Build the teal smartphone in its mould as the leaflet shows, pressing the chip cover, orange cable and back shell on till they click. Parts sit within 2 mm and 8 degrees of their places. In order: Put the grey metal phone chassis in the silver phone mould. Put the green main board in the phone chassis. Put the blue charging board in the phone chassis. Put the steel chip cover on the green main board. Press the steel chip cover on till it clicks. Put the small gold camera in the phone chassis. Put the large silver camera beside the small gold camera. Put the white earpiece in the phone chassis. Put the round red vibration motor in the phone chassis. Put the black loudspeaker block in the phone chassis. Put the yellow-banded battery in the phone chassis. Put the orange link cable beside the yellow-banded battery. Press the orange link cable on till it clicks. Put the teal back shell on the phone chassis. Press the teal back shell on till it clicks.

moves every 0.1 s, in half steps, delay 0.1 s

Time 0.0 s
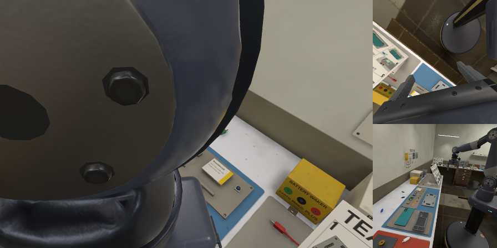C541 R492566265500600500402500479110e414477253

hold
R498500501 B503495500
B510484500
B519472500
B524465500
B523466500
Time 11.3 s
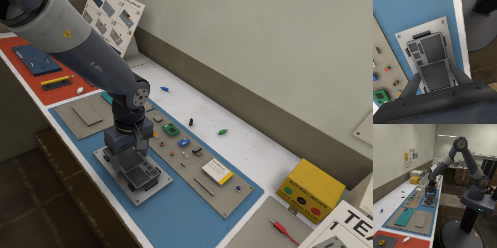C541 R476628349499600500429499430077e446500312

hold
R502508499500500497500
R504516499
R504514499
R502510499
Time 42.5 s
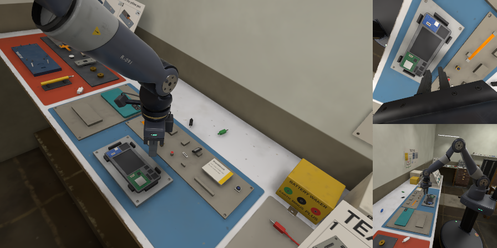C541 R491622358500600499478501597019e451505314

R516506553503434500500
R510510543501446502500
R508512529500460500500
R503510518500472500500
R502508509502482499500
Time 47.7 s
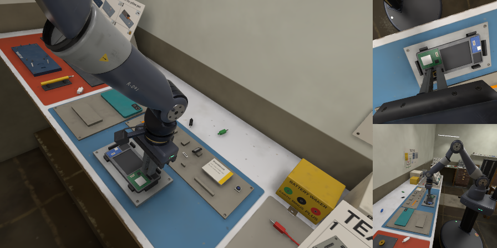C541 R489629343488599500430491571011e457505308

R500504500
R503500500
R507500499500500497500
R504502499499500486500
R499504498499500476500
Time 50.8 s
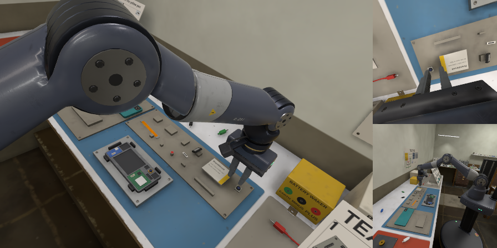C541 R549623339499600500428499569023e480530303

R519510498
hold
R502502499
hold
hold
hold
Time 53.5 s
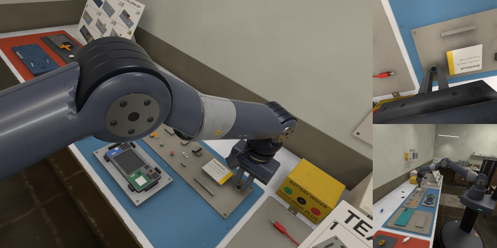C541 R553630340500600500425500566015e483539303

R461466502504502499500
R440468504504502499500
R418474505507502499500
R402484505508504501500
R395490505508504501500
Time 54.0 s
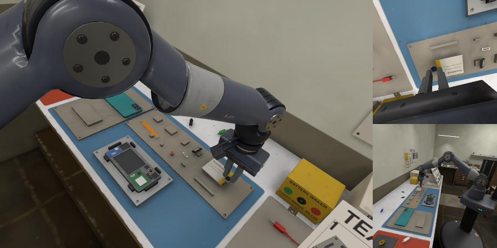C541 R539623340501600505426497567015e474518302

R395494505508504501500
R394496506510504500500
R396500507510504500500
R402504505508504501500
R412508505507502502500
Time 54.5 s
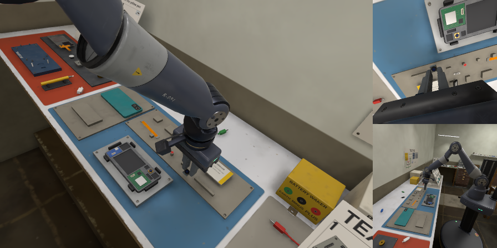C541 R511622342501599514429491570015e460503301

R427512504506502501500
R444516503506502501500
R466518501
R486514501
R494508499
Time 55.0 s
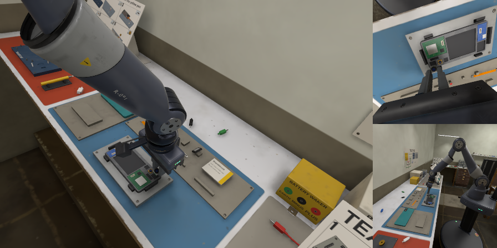C541 R496626343501598518430488570015e457500302

hold
R500500500
R500500500
hold
hold
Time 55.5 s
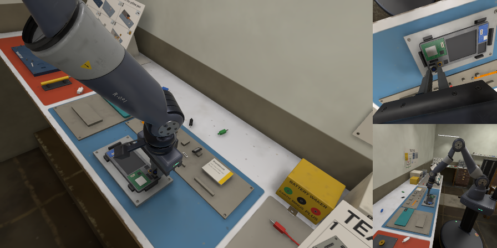C541 R496627343501598518430488570015e457500302

R500508500497500502500
R500516500496500505500
hold
R499502498498500501500
R496500495
R497500492
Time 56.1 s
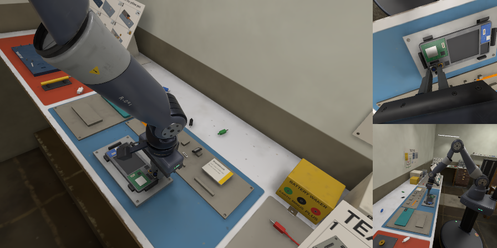C541 R496629343498599516430487571015e458502304

R498500494496500505500
R499502498490498510500
hold
R498500497497500502500
hold
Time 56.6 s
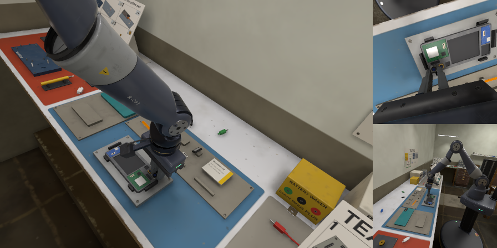C541 R495630342493599511430487571015e459504305

hold
R499500498500500500510
R499500498500500500504
hold
R499500498
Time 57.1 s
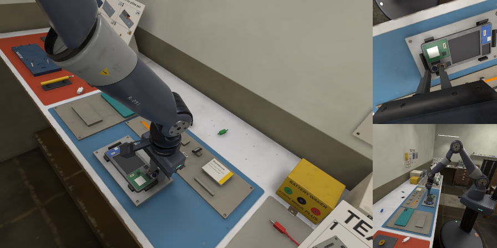C541 R496630342493599512431487571019e460504304

R499496498
R499488498
R501478502499500498500
R506470508496502498500
R517468522496504498510
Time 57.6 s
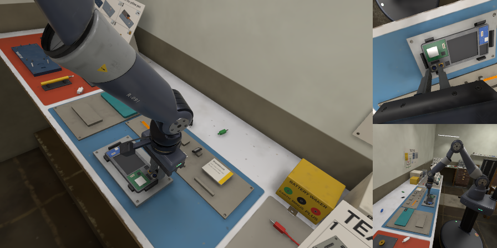C541 R496627342494599511431488571019e458502304

R533472540493506498500
R548482556492508496500
R559494566491510495500
R553502562491510495500
R545508551494508495500
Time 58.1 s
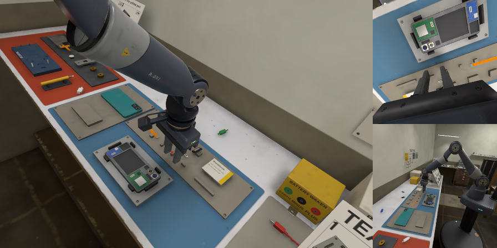C541 R507622355497600504436495576029e461510312

R530512535495504496500
R516516518498502497500
R506512508499502498500
hold
R499500498
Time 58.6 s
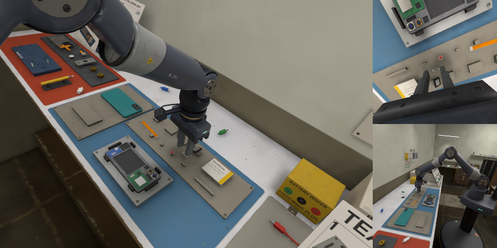C541 R513625362499600500439500579029e463517316

hold
hold
hold
R497510500
R497522500
R500526500500502500500
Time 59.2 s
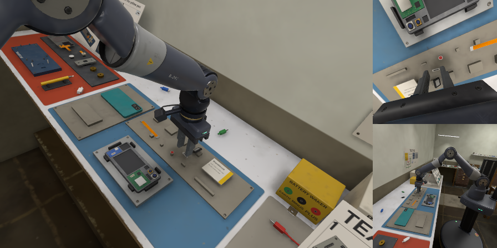C541 R513627362499600500438500579029e464518316

R500522500
R499518498
R499512498
R499506498
hold
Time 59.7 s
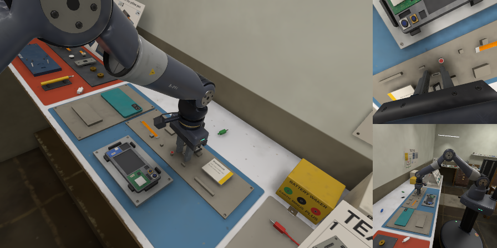C541 R513632362499600500439500579029e465521317

hold
R500500500502500499489
hold
R499498498
hold
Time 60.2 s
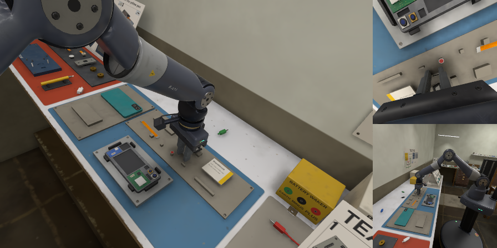C541 R513633362500600501439499579021e465521317

hold
R497498500500500500495
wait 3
R499490498
R499482498
R498472497497500500500
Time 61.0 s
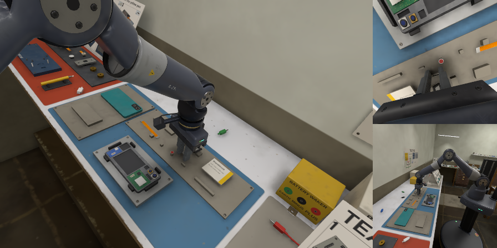C541 R513631362500600501439499579021e464520317

R491466492494498502500
R476462476492496503500
R461466459492494506500
R443474443489492509500
R432486431486492508500
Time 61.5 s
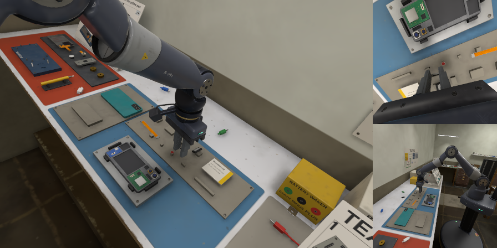C541 R507623356497600495436502577021e460511313

R428496429486492508500
R435504436488494507500
R447512448491494507500
R461518462492496506500
R477520477494496505500
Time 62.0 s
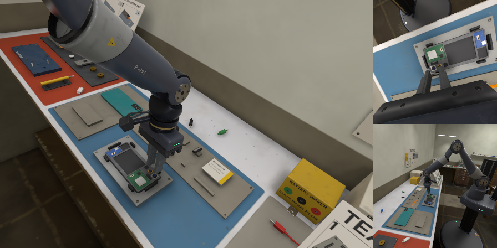C541 R491624340491598484431506573021e455504310

R490518490
R498510497498500501500
R499504498
hold
hold
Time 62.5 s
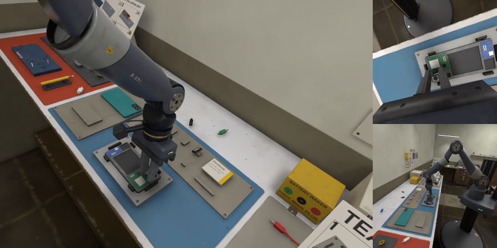C541 R489627338490598481431506572021e456505311

hold
R499506498497500502500
R499512498495500504500
R497510500
R497504500498500501500
R498500504
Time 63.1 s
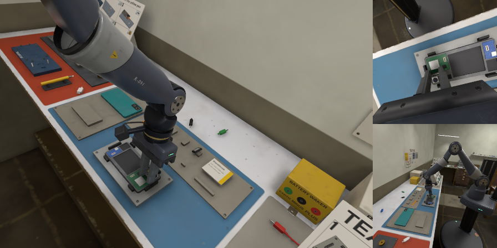C541 R489629338488597479430507572021e457508312

R501500507502500499500
R499500506506498495500
R498502501510498490500
R499500498508500491500
R499500498
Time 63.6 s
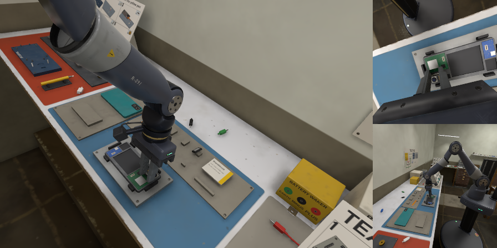C541 R489629339492598483430507571021e456506312

hold
hold
R499500498500500500510
R499500498500500500505
hold
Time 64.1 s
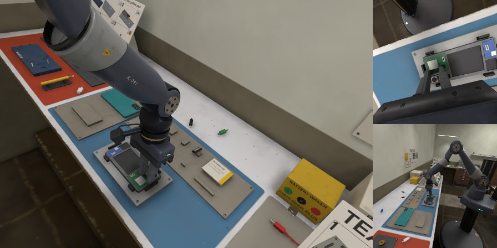C541 R489630339493598484430507571030e455506311

hold
R498498501
R498492501
R500484500500502500500
R502476503502508499500
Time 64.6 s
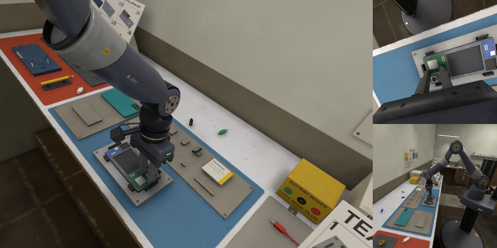C541 R489629339493598484430507572026e455505311

R506472508502516496492
R517474522502526493500
R528478539505536491500
R540486555507548489500
R546492563510554490500
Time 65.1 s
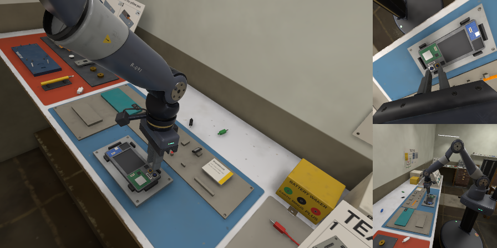C541 R495622347495599489454507589018e455505311

R546498563510554490500
R542502558511550491500
R534508547508542494500
R525512536506532495500
R514512522505520496500
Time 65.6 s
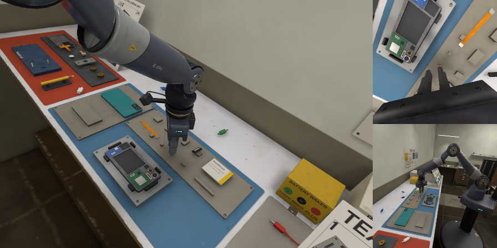C541 R505623362499600498495502600018e459512316

R506512508503512498500
R501506502503506498500
R500502500
hold
hold
R499506498
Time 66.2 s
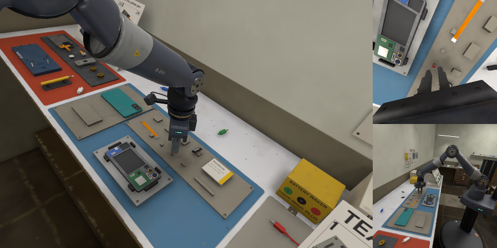C541 R506625363500600500501500600018e459513316

R499514498
R499518498
R499516498
R499512498
R497508500
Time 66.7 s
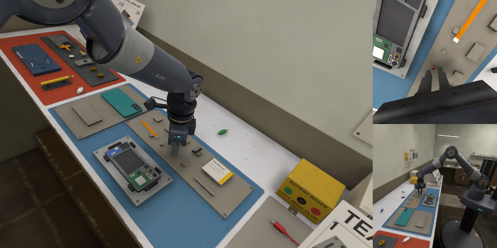C541 R506630363500600500501500600018e460516317

R497504500
hold
R499500498500500500490
hold
hold
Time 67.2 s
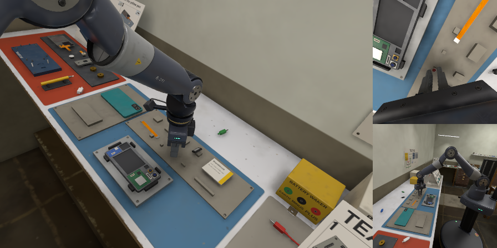C541 R506630363500600500501500600010e461516318

hold
R500498500
R500498500500500500497
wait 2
R499490498
R498482497
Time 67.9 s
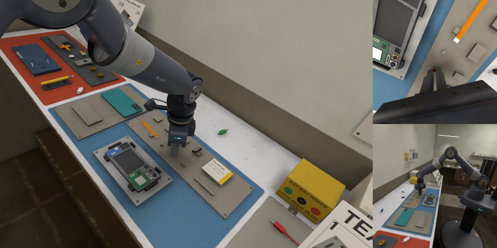C541 R506630363500600500501500600010e460516318

R494474495499500496500
R490470490500500490500
R474470477499500483500
R458476462500500477500
R445486452499498473500
